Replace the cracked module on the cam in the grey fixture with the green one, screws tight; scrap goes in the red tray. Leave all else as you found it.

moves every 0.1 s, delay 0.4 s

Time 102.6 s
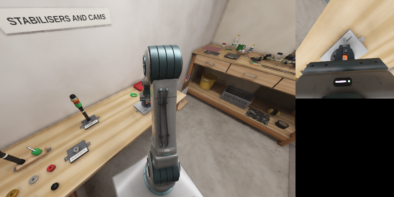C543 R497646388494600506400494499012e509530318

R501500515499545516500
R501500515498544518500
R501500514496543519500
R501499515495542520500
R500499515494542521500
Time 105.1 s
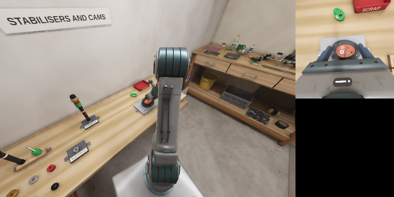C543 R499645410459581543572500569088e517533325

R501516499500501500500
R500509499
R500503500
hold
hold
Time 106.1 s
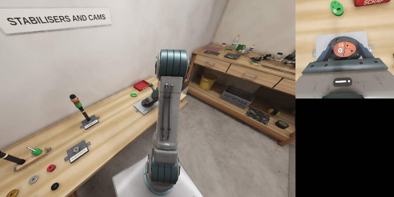C543 R500653410460581543573500568083e519536330

R500500500500500500490
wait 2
R500495500
R500485500
R498476508
R494472522
R490477539
R486486552
R484494560
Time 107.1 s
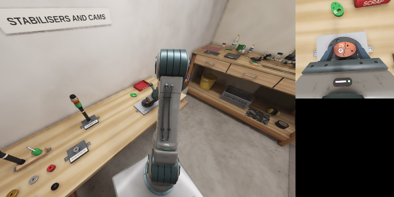C543 R499650410459581543573500568072e518534327

R483498563500501500500
R484498563
R484498562
R484498563501501500500
R484499563
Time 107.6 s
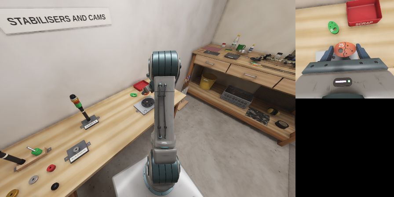C543 R494642430460581543573500569072e512539335

R486503559501501500500
R488509552
R491515537
R496521519
R500518505
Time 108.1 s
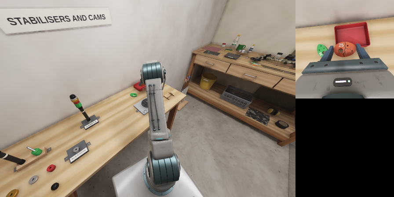C543 R485641461460581543573500568072e504558354

R501510500500501501500
hold
hold
hold
R500512497500497500500
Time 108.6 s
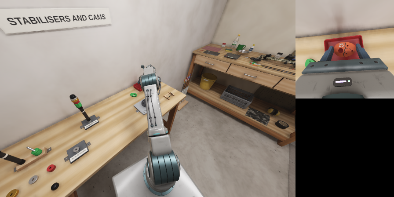C543 R481648476461581544574499568072e503577365

R499524495500494500500
R499529495500495500500
R499522498
R500512499
R500505500
hold
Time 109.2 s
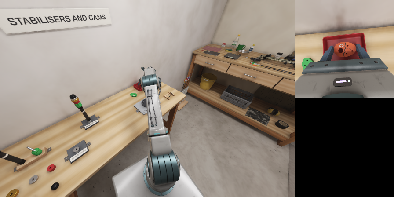C543 R481654475459581542572500570072e504579367

hold
R500501500500500500516
hold
hold
hold
hold
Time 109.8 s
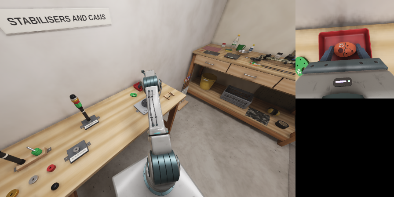C543 R481660475458581542570500571072e504581368

hold
R500492500
R500477500
R500458499
R500446499
R494448489500497499500
R484463470499491499500
R476481453499485499500
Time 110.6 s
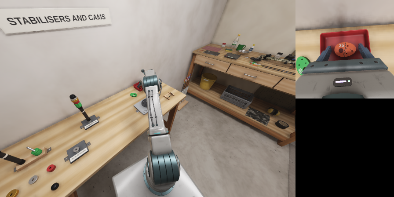C543 R481654475458581542570500571088e504577366

R472497444499483499500
R471508442499482499500
R469513441499482499500
R476521451499485500500
R484532468499490500500
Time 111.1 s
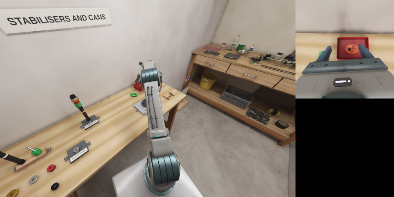C543 R475635462454582535560499580088e502560355

R493538485499495500500
R498534495500498500500
R500522499
R500510500
hold
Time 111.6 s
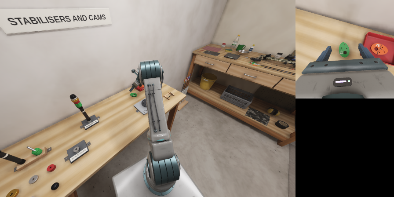C543 R463646439448582522539500592088e502554350

hold
R500507501500497500477
R500515501500494500500
R500518501499495500500
R500514501
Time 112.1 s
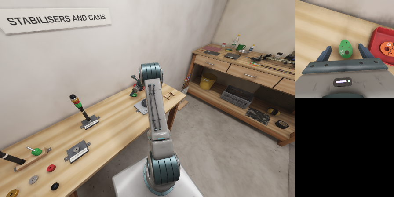C543 R463654438448582522538500592088e502556352

R500508500500499500500
hold
hold
hold
R500500500500500500460
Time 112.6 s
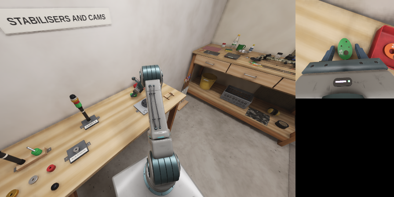C543 R463660439446582518533500594065e503561356

R500500500500500500460
R500499500500500500460
R500499500500500500490
R500500500500500500490
R500500500500500500490
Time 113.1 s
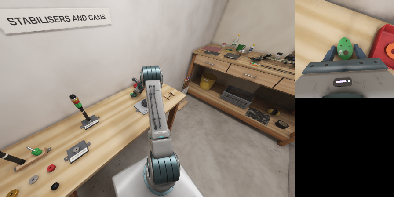C543 R463661439446582518532500595049e503561356

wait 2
R500497500
R500487500
R501475499501499500500
R504468496507490495500
R508469494513480489500
R511478491518471484500
R513488490520466482500
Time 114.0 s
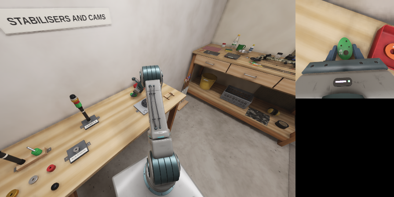C543 R463659438446582518532500595049e503560355

R513495489520463480500
R513497489519462480500
R513498489518461479500
R514499489516460479500
R514499489514460479500
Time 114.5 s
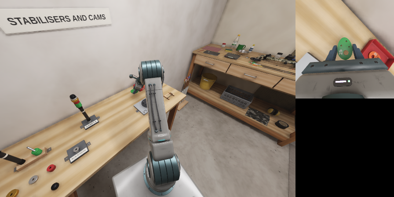C543 R468646435458588520487472595049e503550346

R514499489512460479500
R514499489510460478500
R514499489509459478500
R514499490507459478500
R515499489505459478500
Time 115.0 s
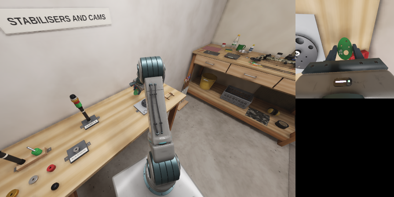C543 R474646430474594523426466558049e502545341

R514499489503459478500
R514498489502459477500
R514498490500459477500
R514498489499459477500
R514498489497460477500
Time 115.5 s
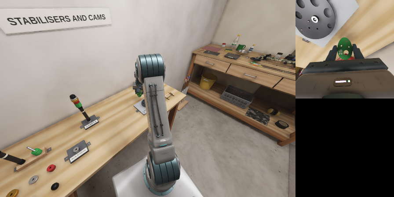C543 R482645424496596526402501481049e501541335

R514498489495460477500
R514498490493460476500
R514498490492460476500
R514498489490461476500
R514498489488462476500
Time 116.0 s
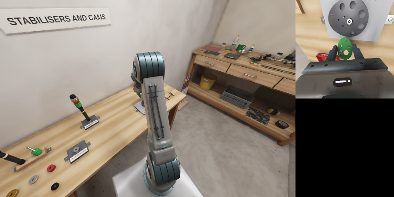C543 R488644419513595528440530426049e500539332

R514500489486463476500
R513501489486463477500
R512503490485466478500
R511505492486471480500
R507512495490481486500
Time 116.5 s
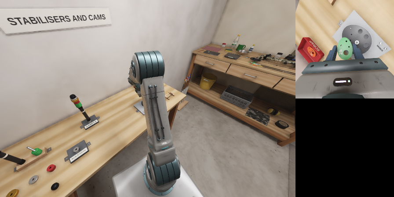C543 R496643414534589530523523405049e499537329

R504517497495490493500
R502514498
R501506499499499499500
hold
hold
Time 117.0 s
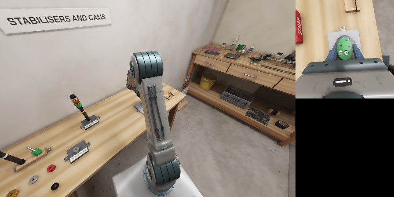C543 R501647410548582532567489426049e497539331

hold
R499500500500500501500
R497501501500499501500
R497502501
R498502501
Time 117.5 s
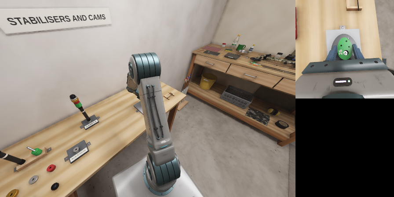C543 R501649409548582531568487428049e497539332

R500502500
hold
R501501499
hold
hold
